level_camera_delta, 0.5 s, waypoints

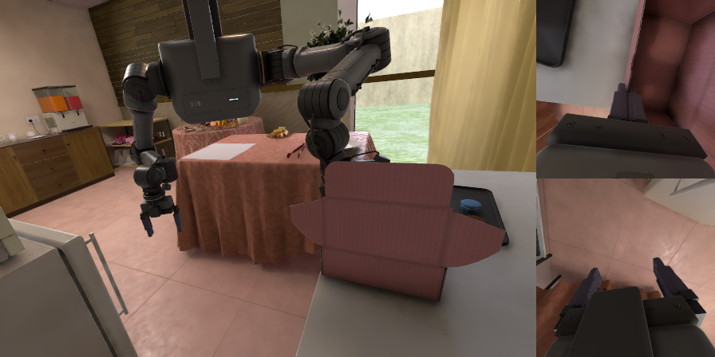R -424 456 749, 0 100 0, -99 0 -13, 94. L 162 323 471, 25 96 -11, -41 0 -91, 6. Base. Camera 1184, -4 37 93, 99 11 0

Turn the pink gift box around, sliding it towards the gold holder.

R500500500 L481499503500456500495 B500500500
